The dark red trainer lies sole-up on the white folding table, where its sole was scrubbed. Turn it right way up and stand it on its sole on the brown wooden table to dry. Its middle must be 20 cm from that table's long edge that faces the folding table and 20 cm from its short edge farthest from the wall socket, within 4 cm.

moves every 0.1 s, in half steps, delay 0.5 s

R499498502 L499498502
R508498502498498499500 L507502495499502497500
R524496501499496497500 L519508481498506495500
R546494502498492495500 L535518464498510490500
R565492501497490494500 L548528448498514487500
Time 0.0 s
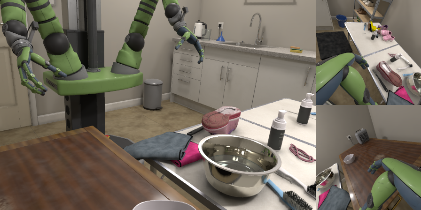C519 R415554458577564498485514402118t515472641i523610644m506610644e351445542 L537536548491566426413458473118t515527641i523390644m506390644e498442663

R584492499496486491500 L557536435498518483500
R598492500495484488500 L565542424497520480500
R609492499495482488500 L570546419496522478500
R617490501493480487500 L571550418495524475500
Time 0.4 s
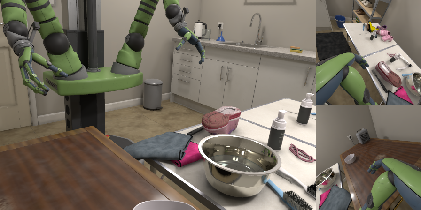C519 R418554458578563498487514402118t515472641i523610644m506610644e352446541 L539537546491566426412460475118t515527641i523390644m506390644e499442662

R620490500493480487500 L568554418495526475500
R622488501494480486500 L563554420495526475500
R621490498494480486500 L556556424495526475500
R622490501494480486500 L552556428493526474500
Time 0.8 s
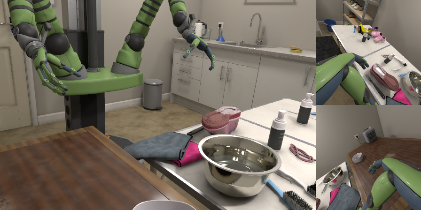C519 R432552457581559504496512401118t515472641i523610644m506610644e356447536 L549543535489567426406469485118t515527641i523390644m506390644e507444650

R623490499493480487500 L546558430493526474500
R623488499493480487500 L542560434493524474500
R623488499494480486500 L537560438495524475500
R620490500494480486500 L533560443495526475500
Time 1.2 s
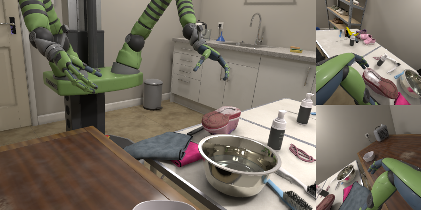C519 R453551457584553512508508401118t515472641i523610644m506610644e364450528 L561553520487567427402482501118t515527641i523390644m506390644e518452635

R613490501496480486500e566538460 L527556449494524477500
R602490500495484488500 L521552457493522478500
R583492501496486491500 L513544466496518482500
R564494500497490494500 L509534475496514486500
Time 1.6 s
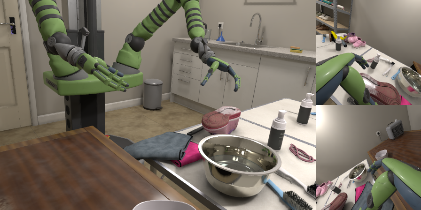C519 R477549457586546521523503403118t515472641i523610644m506610644e377456517 L569565507486568428402499518118t515527641i523390644m506390644e534468624

R540494501498494495500 L501520485498508492500
L501510494
hold
hold
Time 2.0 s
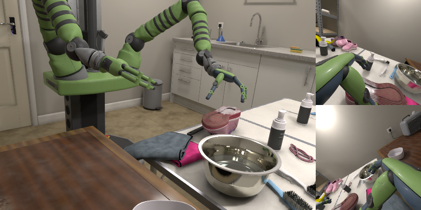C519 R496547457586541530533498406118t515472641i523610644m506610644e387462511 L573575499485568428406512531118t515527641i523390644m506390644e544481620

hold
L499498502
hold
L498496504
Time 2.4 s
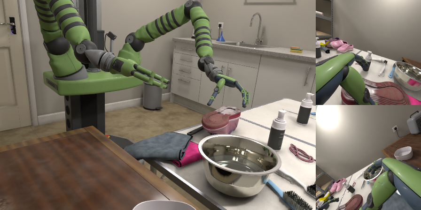C519 R501546457586539532536497407118t515472641i523610644m506610644e390464509 L574577497485568428407516534118t515527641i523390644m506390644e546485619

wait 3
L496502498m500501500
L489520487t500496502i500505500m500505500
L478542473501502498500
R497498501 L471558464i500505500m500505500
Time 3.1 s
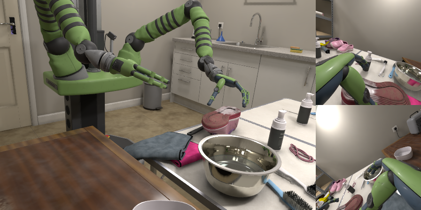C519 R501547457586539531535497407118t515472641i523610644m506610644e390464509 L574577497485568428407516534118t515527641i523390644m506390644e546485619

L472562463t500494501i500505500m500505500
L475554471498500499500t500494500i500505500m500505500
L480542478t500495500i500505500m500505500
L487526486t500496500i500505500m500505500
L491516491t499497503i500505500m500505500
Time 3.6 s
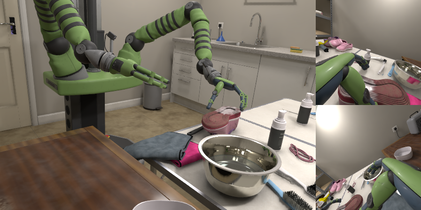C519 R501547457586539531535497407118t515472641i523610644m506610644e390464509 L572582494485568428408516535114t515524642i523394644m506394644e546487616

Lt500495500i500505500m500505500
Lt500497500i500505500m500505500
L499500502t500495498i500505500m500505500
Li500505500m500505500
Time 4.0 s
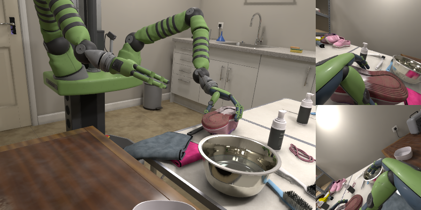C519 R501547457586539531535497407118t515472641i523610644m506610644e389464509 L567591489485568428408517535101t516517643i523401644m506401644e547496609

Li500505500m500505500
Lt500497498i500505500m500505500
Lt500499500i500501500m500505500
Lt501484506i499510499m500504499
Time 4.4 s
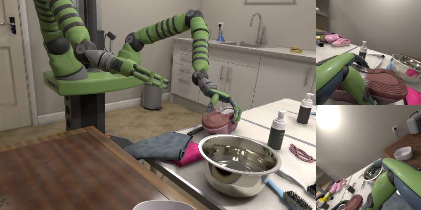C519 R501547457586539531535497407118t515472641i523610644m506610644e389464509 L567592488485567428408517535090t515512644i523407644m506407644e547497608

Lt501470508i499520498m500509498
Lt501458506i498527496m500513497
R506498506 L499488502t501462505i498528496m500514497
R521500511 L499470502i498529496m500515497
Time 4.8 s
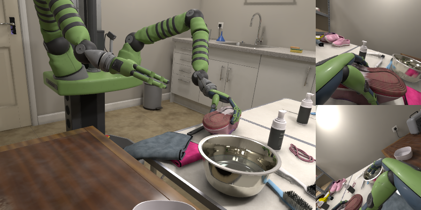C519 R501547457586539531535497407118t515472641i523610644m506610644e389464509 L567593488485568428408517535092t515516641i523408644m506410644e547497608

R538502518 L497452501495502504500t502467504
R550506522 L497440501490504510500i499530496m500516497
R554506522 L499438502485506519500e525502552
R551506523498500499500 L499442502479506527500
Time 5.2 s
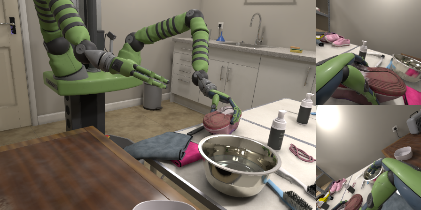C519 R501547457586539531535497407118t515472641i523610644m506610644e389464509 L567593488485568428408517535083t514507646i523408644m506410644e547497608

R548506521 L499450502474506532500
R544506519 L497454501471508532500
R543508518 L496458500471508532500
R541506517 L496460500471508532500
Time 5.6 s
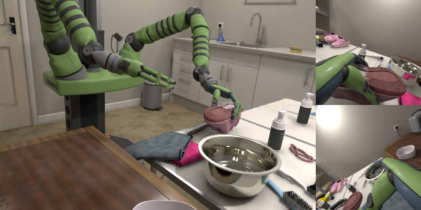C519 R507547460586539532536497407118t515472641i523610644m506610644e393465509 L567585488482564426408515536081t514506647i523408644m506410644e547494610

R538508518 L494462499471508532500
R538508518 L494464499471508532500
R539508516 L492466498471508532500t503470503
R537508515 L490470497471508532500
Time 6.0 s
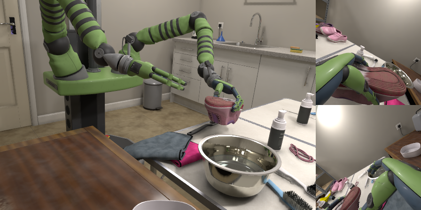C519 R516549463586539532536497407118t515472641i523610644m506610644e399467509 L565577487468549419408503538081t514505647i523408644m506410644e554499621

R537512515e538514505 L488472493471508532500
R536510517e537514506 L488472493471508532500
R535512514e537514506 L486474492471508534500
R534510516 L483476493471508534500
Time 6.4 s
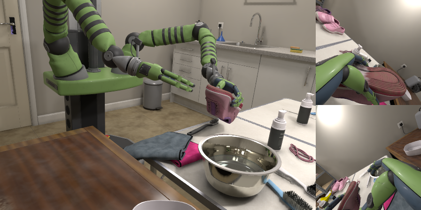C519 R523550466586539532536496407118t515472641i523610644m506610644e404469510 L564570486456528414410491543081t514505647i523408644m506410644e562514631

R531512514499500502500 L483478493472508531500
R529510513 L483482493476506528500
R522508509 L485486494481506524500
R517506507 L485488494483504518500
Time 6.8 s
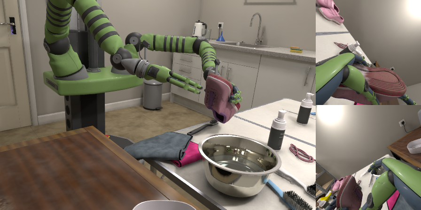C519 R530553469586539532536496407118t515472641i523610644m506610644e411471511 L561563485448502414416481550083t514507646i523408644m506411644e565540639

R509504505 L491492495489502512500
L494494499
hold
Lt503469505i498530496m500515498
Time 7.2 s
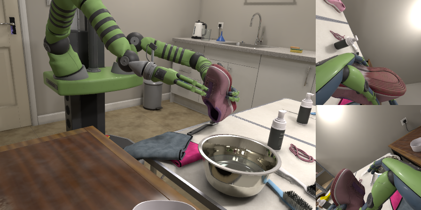C519 R535555470586540532536496407118t515472641i523610644m506610644e415473511 L559559484447482417421474556083t514507646i523408644m506411644e563557639

hold
hold
hold
hold
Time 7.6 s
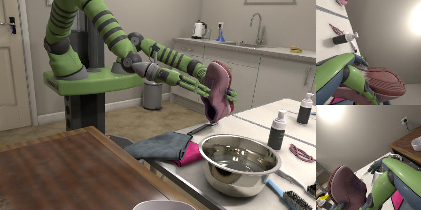C519 R537556471586540531536496407118t515472641i523610644m506610644e417474512 L558558483447474419424472559083t514507646i523408644m506411644e560568638

L496496498
hold
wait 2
R522508514501502498500t500503501i500497500m500497500
R547518527503502499500t500504502i500495500m500495500
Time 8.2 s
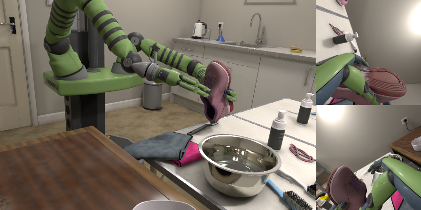C519 R537556471586540531536496407118t515472641i523610644m506610644e417474512 L558558483447474419424472559078t515504648i523410644m506412644e560568638

R565528539504504500500i500495500m500495500
R564530541504504500500t500507501i500495500m500495500
R553526537t500505501i500495500m500495500
R540520531t500505500i500495500m500495500
R525512520t500505500i500495500m500495500e532514517
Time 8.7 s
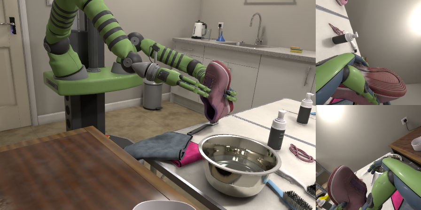C519 R538556471586540531535496407118t515473641i523610644m506610644e418474512 L558558483447474419424472559078t515504648i523410644m506412644e560568638

R515506515i500495500m500495500
R506502506t499503502i500495500m500495500
Rt500504500i500495500m500495500
R499498502t500502499i500495500m500495500 Lt502473503i498529496
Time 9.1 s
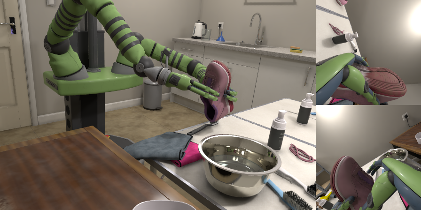C519 R549561478587539531534499406108t515480643i523603644m506603644e427479515 L558558483447474419424472559078t515504648i523410644m506412644e560568638

Rt500503499i500495500m500495500
Rt500502499i500495500m500495500
Rt500504498i501500500m500495500
Rt500506499i500501500m500495500
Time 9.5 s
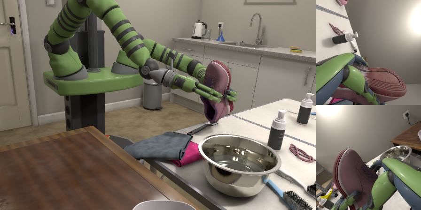C519 R553563480587539531534499406096t515485644i523596644m506596644e431480517 L558558483447474419424472559078t515504648i523410644m506412644e560568638

Rt500501500m500495500
Rt500507503i499493500m500498500
Rt500521506i499483499m500493499
Rt501536506i499475497m500488497
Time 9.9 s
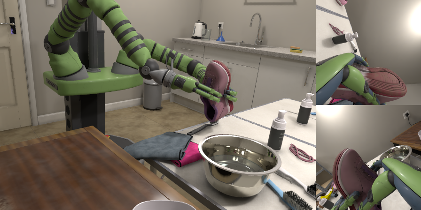C519 R553563481587539530534499406090t515486644i523591644m506591644e432480517 L558558483447474419424472559078t515505648i523410644m506413644e560568638

Rt501538505i499475497m500486497 L497498501t502480503i498521498m500509499
Ri499475497 L496498500t501493501i499507500m500503500
R496496498m500486497 L495496502t500501500i500499500m500499500
Rt502533504i498474497 L493496501t500501498i500499500
R496496500 Lt501500498i500499500m500499500
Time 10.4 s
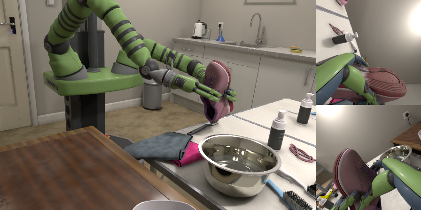C519 R553563481587539530533499406082t515492645i523589643m506588644e432480517 L558558483447474419424472559078t514505647i523410644m506413644e560568638

R494496499498500499500 L496496500t501501498i500499500m500499499
L497496501t501502500i500495500m500495499
R491494500493500501500 L500498504t501512499i500489500m500485499
R488492498490498502500 L504500509t502515497i500489499m501484499
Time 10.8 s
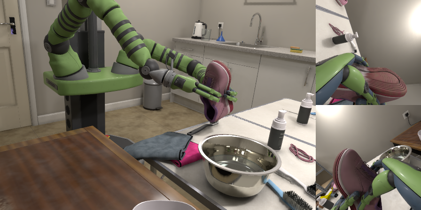C519 R553563481587539530533499406079t514494645i523589643m506588644e431480517 L558558483447474419424472559082t514507647i523408644m506411644e560568638

R480486496483498502500 L508502515t501514496i500494500m500491500
R471482491478498504500 L510504519t500504499i500500499m501500500
R457478486468496505500 L514504525t500498501i500502500m500503500
R450474483461496509500t503530503m500485497 L515506531i500501500
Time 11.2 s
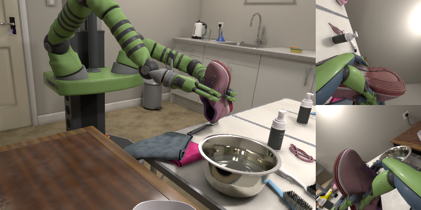C519 R552563480587539530533499406078t514496646i523589643m506588644e431480517 L557558483447474420424472559091t514511644i523404644m506407644e560568638

R439476479456498511500 L518504534504500497500
R435476477456498511500 L517504536507500495500
R432480475456500511500e489466530 L517500536515500490500
R428480473455500512500e489468528 L517498536521500486500
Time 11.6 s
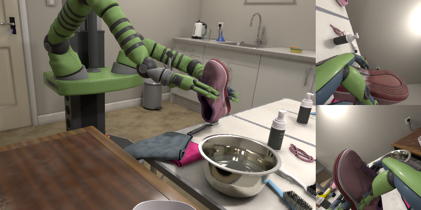C519 R549562479586544527535489407078t514496646i523589643m506588644e430476520 L559559486447474419424472559115t515525642i523395644m506394644e560569641

R423482470457502513500e489470528 L516494534525500482500
R420482467456502515500 L515492535528500481500
R415486464458504516500 L515492535531502480500
R413488463458506516500 L513490534531502480500
